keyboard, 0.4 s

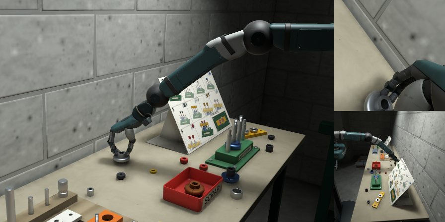R -124 514 1179, 0 100 0, -97 0 24, 22, tips 16 27 124, 24 63 125, 5 64 125. Base. Camera 555, 2 29 96, 100 -6 0

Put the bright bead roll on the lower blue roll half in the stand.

> d4 r54 w1 x15 thumb 1 8 -4 index -1 -4 -1 middle 0 -4 -2
